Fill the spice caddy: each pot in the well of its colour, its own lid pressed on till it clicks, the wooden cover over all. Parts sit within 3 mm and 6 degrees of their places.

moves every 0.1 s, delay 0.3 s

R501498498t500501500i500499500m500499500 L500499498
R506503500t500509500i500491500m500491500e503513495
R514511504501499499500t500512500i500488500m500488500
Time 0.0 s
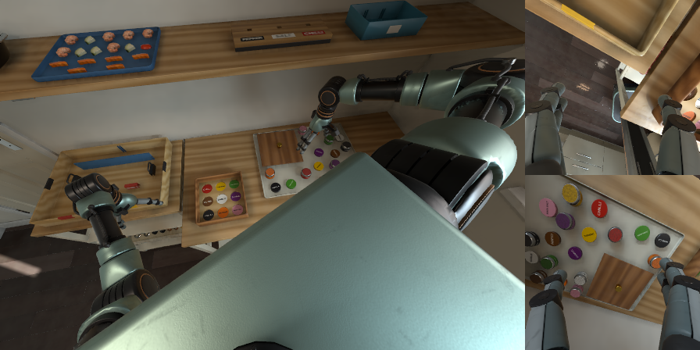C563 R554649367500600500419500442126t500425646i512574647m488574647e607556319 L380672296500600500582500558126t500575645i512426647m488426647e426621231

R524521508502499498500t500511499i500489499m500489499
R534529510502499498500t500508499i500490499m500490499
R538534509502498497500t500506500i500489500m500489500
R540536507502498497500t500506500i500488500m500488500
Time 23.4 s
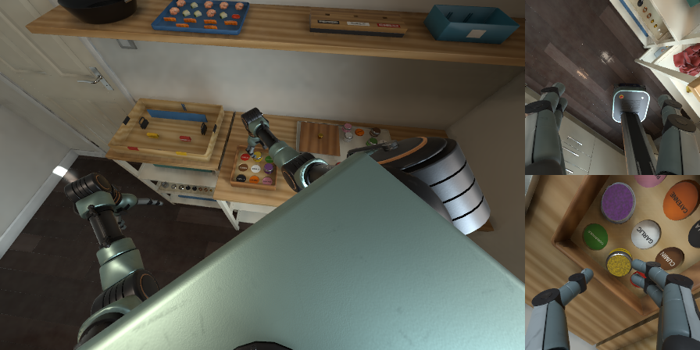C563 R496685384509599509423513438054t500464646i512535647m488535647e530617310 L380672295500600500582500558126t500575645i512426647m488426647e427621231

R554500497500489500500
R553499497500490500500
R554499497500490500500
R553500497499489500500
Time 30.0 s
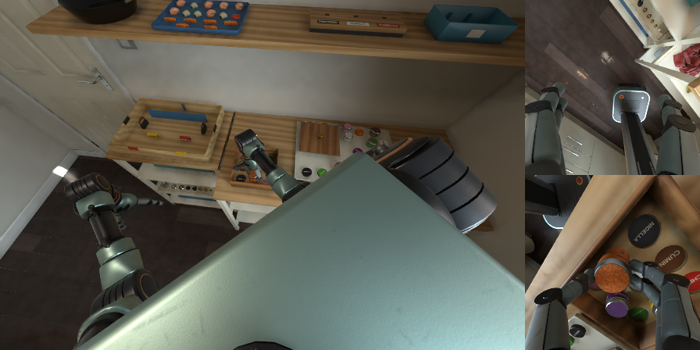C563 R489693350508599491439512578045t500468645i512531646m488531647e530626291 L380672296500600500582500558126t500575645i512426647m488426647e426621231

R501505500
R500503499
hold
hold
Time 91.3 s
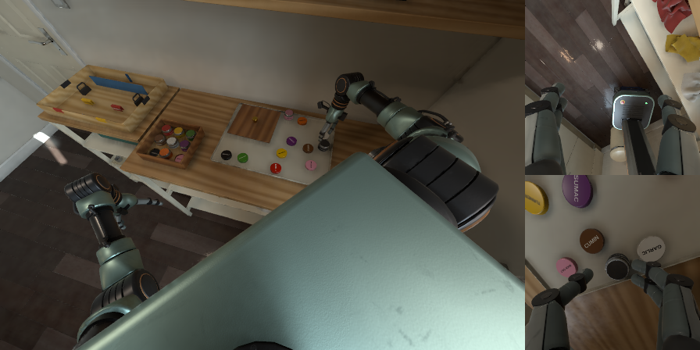C563 R571657385492599491562512577054t500464646i512535646m488535646e598586316 L380671296500600500582500558126t500575645i512426647m488426647e424621231

hold
hold
hold
hold
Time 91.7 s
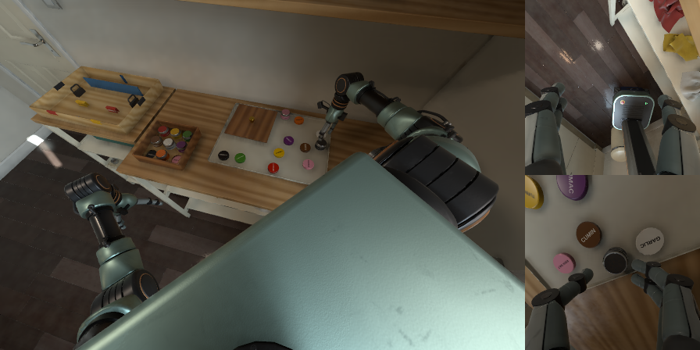C563 R571657385493599490563512577054t500464646i512535646m488535646e600586315 L380672295500600500582500558126t500575645i512426647m488426647e426621231

hold
hold
hold
R500512496t500499500i500502500m500502500
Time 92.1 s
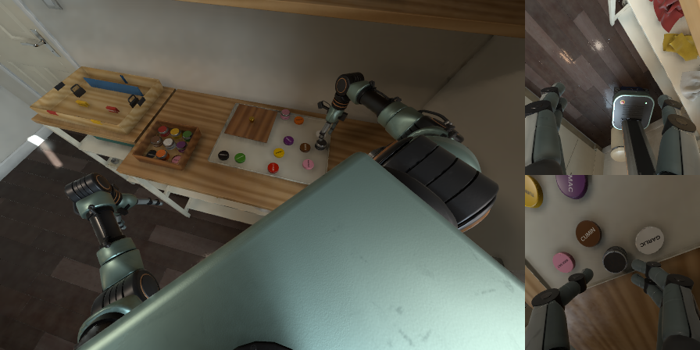C563 R571657385492599490562512577054t500464646i512535646m488535646e599586315 L380671296500600500582500558126t500575645i512426647m488426647e426621231

R501526494t500496500i500504500m500504500
R501530495
R500525498
R499517498t500499500
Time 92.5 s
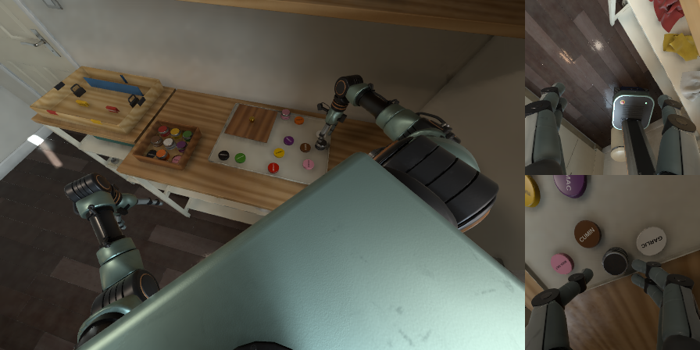C563 R572661384492599490562512577055t500463646i512536646m488536646e599587315 L380672296500600500582500558126t500575645i512426647m488426647e426621231

R499508498
R500502498
hold
hold
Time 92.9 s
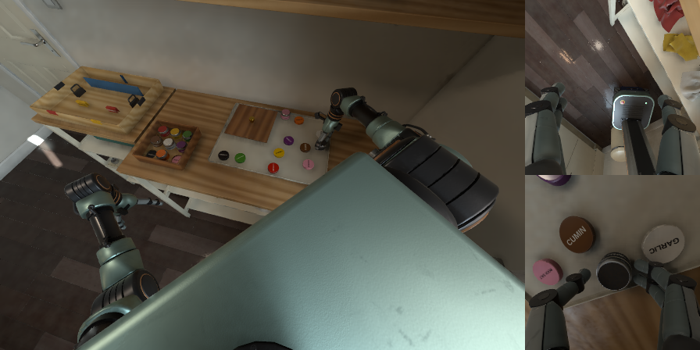C563 R572671383492599490562512577061t500460646i512538646m488538646e594595313 L380672295500600500582500558126t500575645i512426647m488426647e426621231

R500500498t500504500i500496500m500496500
R501501498t500512500i500488500m500488500
Rt500512500i500488500m500488500
Rt500503499i500498500m500498500
Rt500505498i500497499m500497499
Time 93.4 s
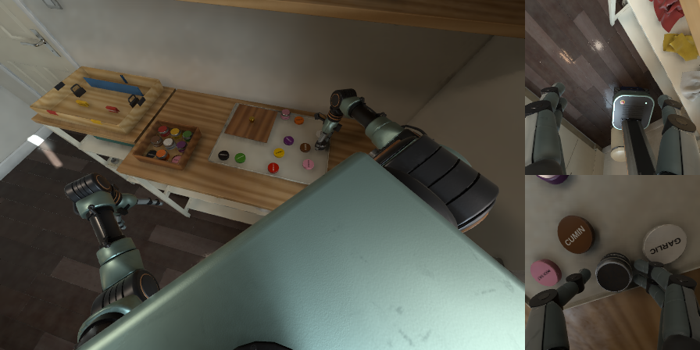C563 R572672383492599490563512577060t500461646i512538646m488538646e594596313 L380672296500600500582500558126t500575645i512426647m488426647e426621231

Rt500510497i500494498m500494498
Rt500510498i500493499m500492499
R500497499t500510498i500492499m500492499
R500490499
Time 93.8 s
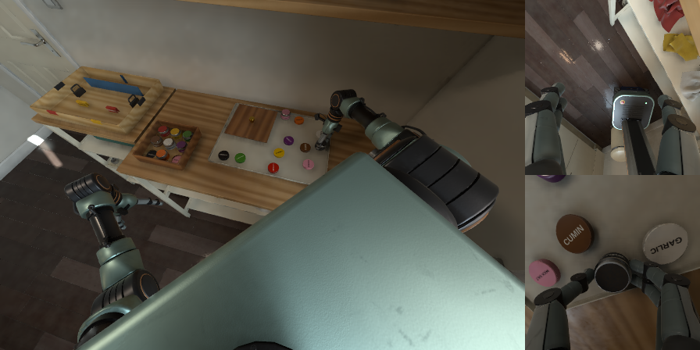C563 R572672383492599490563512577047t500467645i512532647m488532647e594596313 L380672296500600500582500558126t500575645i512426647m488426647e426621231

R496483500500501500500
R481481504500504500500
R465481511500509500500
R455485514500517500500
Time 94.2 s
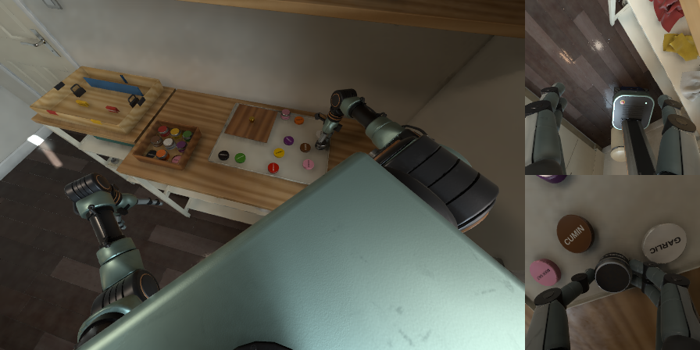C563 R572671383493599490562512577045t500468645i512531647m488531647e595595313 L380672295500600500582500558126t500575645i512426647m488426647e426621231

R451489515501524500500
R450489515501527500500
R451488515500528500500
R452486515500528500500
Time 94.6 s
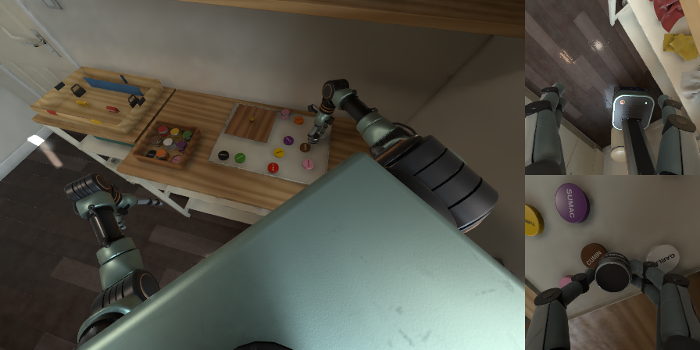C563 R559664388491599491573512567045t500468645i512531647m488531647e587598317 L380672296500600500582500558126t500575645i512426647m488426647e426621231

R453485514501527500500
R461486511501522500500
R472489508500516500500
R485493504500509500500
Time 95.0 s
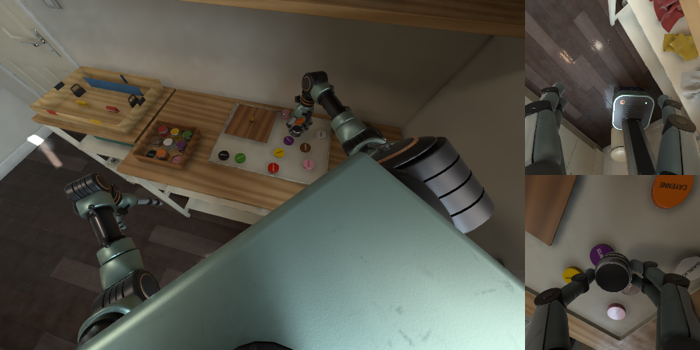C563 R538659395489599496594512532045t500468645i512531647m488531647e571604322 L380672295500600500582500558126t500575645i512426647m488426647e426621231

hold
hold
hold
hold
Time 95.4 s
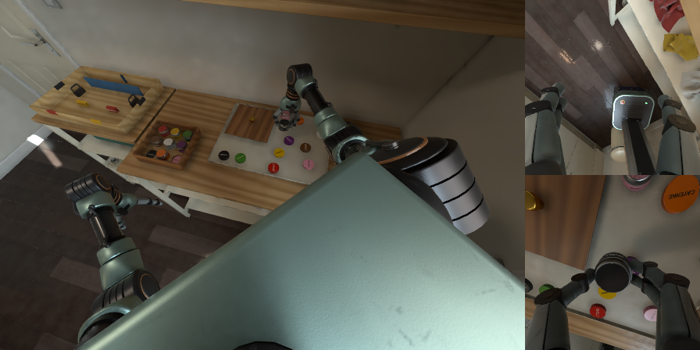C563 R525655399488599499599512508045t500468645i512531647m488531647e560605325 L380672295500600500582500558126t500575645i512426647m488426647e427621230

hold
B501500503
B502501511
B505502523
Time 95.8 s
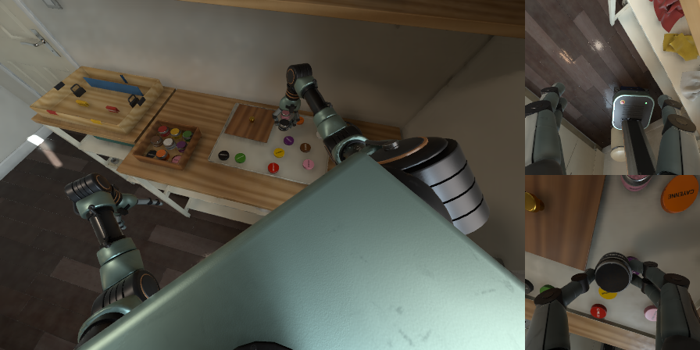C563 R525655399488599499599512508045t500468645i512531647m488531647e560605325 L380672295500600500582500558126t500575645i512426647m488426647e426621230

B507503535
B510504545
B512505556
B514505564
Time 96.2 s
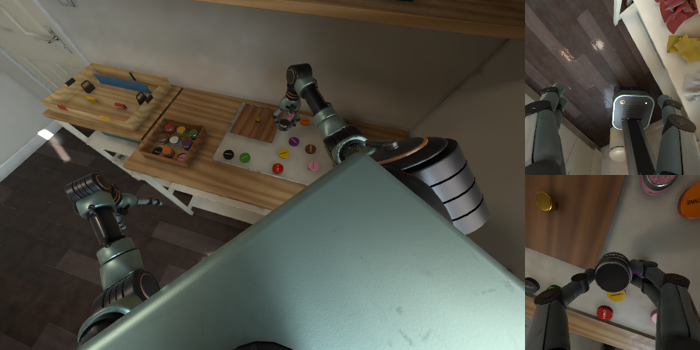C563 R525655400488599499599512508045t500468645i512531647m488531647e561605324 L380671296500600500582500558126t500575645i512426647m488426647e426621231

R499498498 B514506570
B515507575
B516507578
B516507579
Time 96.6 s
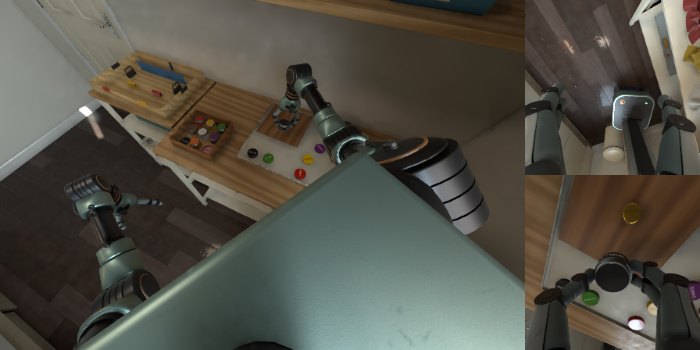C563 R525655399488599499599512508045t500468645i512531647m488531647e563605323 L380672295500600500582500558126t500575645i512426647m488426647e427621232

B516507577
B515506571
B514506568
B512505560
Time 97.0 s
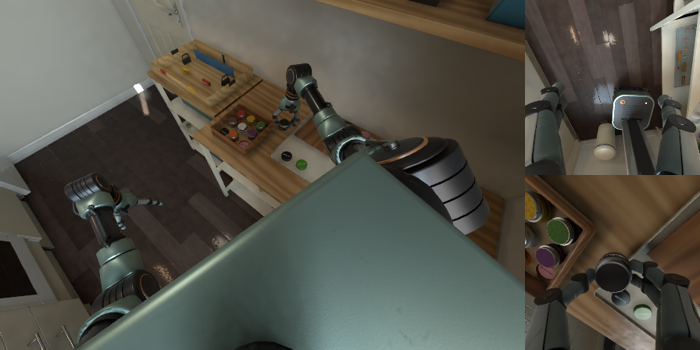C563 R525655399488599499599512508045t500468645i512531647m488531647e564605323 L380672295500600500582500558126t500575645i512426647m488426647e427621232

B510504550
B508503540
B506502529
B504501517
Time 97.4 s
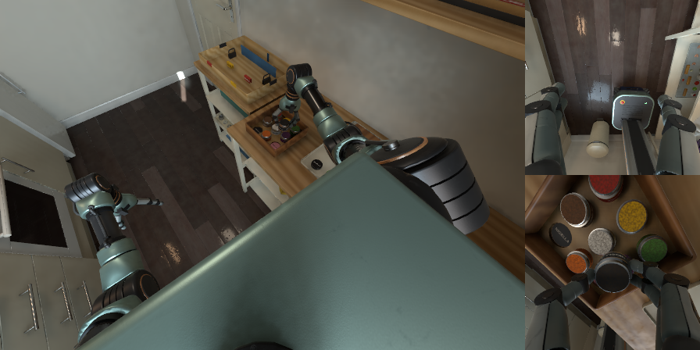C563 R525655399488599499599512508045t500468645i512531647m488531647e563605324 L381672295500600500582500558126t500575645i512426647m488426647e427621231

hold
hold
hold
hold
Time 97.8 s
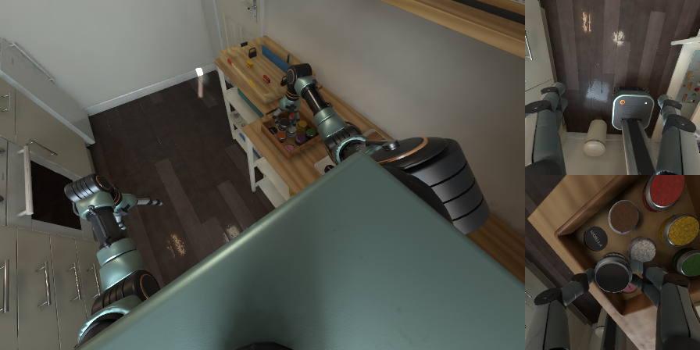C563 R525655399488599499599512508045t500468645i512531647m488531647e561605325 L381672295500600500582500558126t500575645i512426647m488426647e427621230

hold
hold
R493498502500504500500
R486498505500508500500
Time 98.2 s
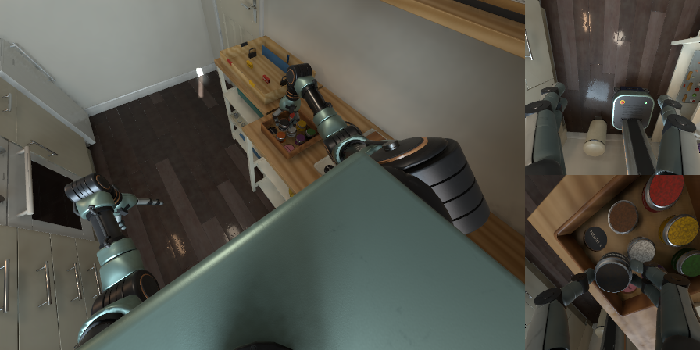C563 R525655399488599499599512508045t500468645i512531647m488531647e560605325 L380671295500600500582500558126t500575645i512426647m488426647e426621231

R478498509500512500500
R474499511501514500500
R475499510501513500500
R482500506500510500500
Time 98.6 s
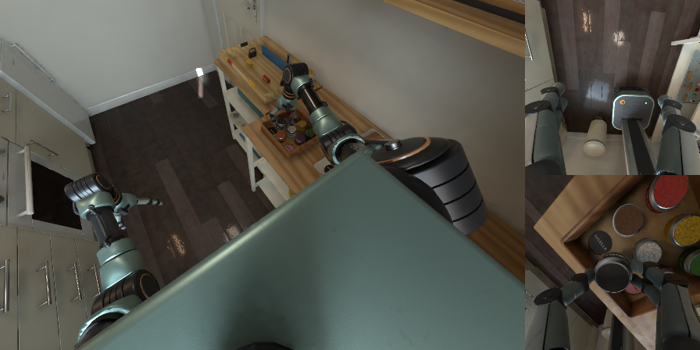C563 R521655401488599500599512500045t500468645i512531647m488531647e556604326 L380671295500600500582500558126t500575645i512426647m488426647e426621231

R491499502500506500500
hold
hold
hold
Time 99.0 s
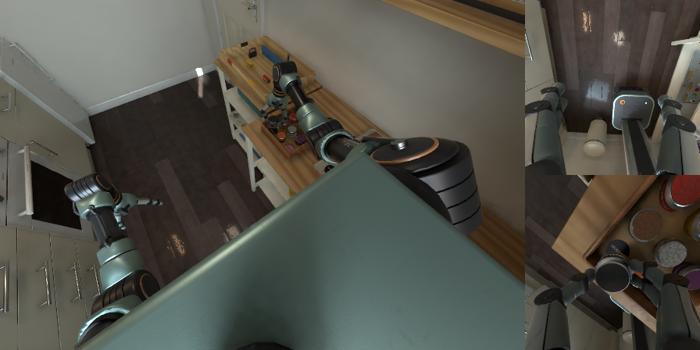C563 R512656406488599502598512482045t500468645i512531647m488531647e547602329 L380672295500600500582500558126t500575645i512426647m488426647e427621230

R503506503
R505514506
R504519505500500499500
R502521502
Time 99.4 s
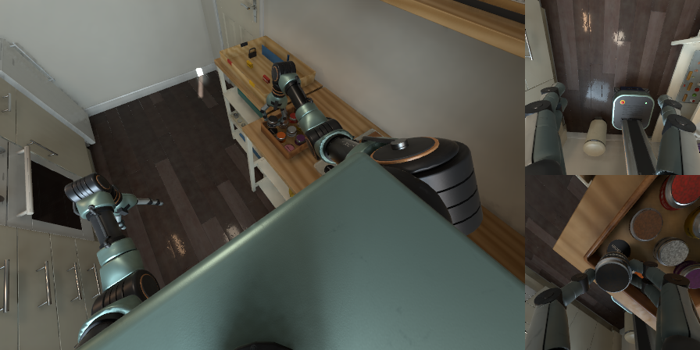C563 R512656406488599502598512482045t500468645i512531647m488531647e546602329 L380672295500600500582500558126t500575645i512426647m488426647e426621230

R501520499501500500500
R500516498
R500511498
R500506499
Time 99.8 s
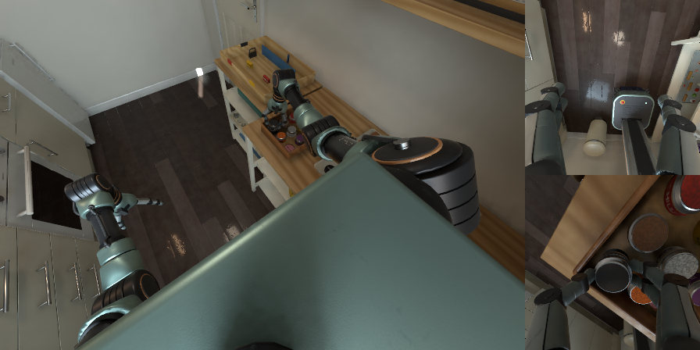C563 R513665408489599501598511482045t500468645i512531647m488531647e543600331 L380672295500600500582500558126t500575645i512426647m488426647e426621230

R500504499t500509499i500492498m500491498
R501504498
hold
hold
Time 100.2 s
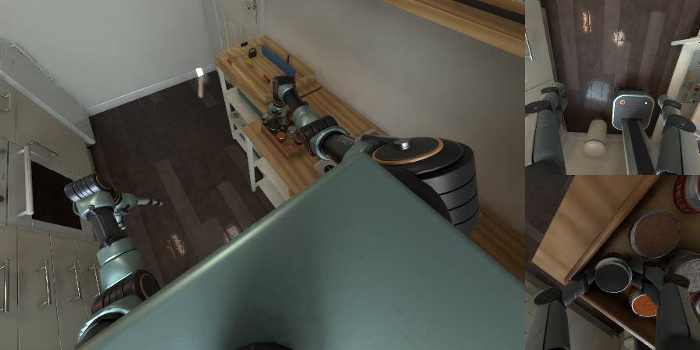C563 R513670408489599502598512482045t500468645i512531647m488531647e542600331 L380672295500600500582500558126t500575645i512426647m488426647e426621231

hold
R501498499
R501496499
R501496498
